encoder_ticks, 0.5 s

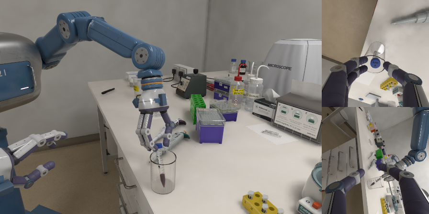R joints 129 36 92 53 -77 -124, 550 -198 1053, 11 98 -18, 34 13 93, 50, tips 0 -33 146, 12 14 147, -12 54 147. L joints 119 -19 47 22 -55 -107, 729 -12 1021, 23 -25 -94, 42 90 -13, 34, tips 0 26 146, 12 -25 147, -12 -25 146. Torso joints 740. Camera 919 -488 1311, -34 88 -34, 93 36 1
3515,2461,3094,2648,1171,639,50,0,-33,146,12,14,147,-12,54,147,3406,1837,2578,2303,1423,833,34,0,26,146,12,-25,147,-12,-25,146,740

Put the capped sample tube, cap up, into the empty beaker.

3515,2461,3095,2649,1172,638,50,0,-33,146,12,15,147,-12,54,147,3481,1849,2649,2328,1414,805,35,0,27,146,12,-26,146,-12,-25,146,740
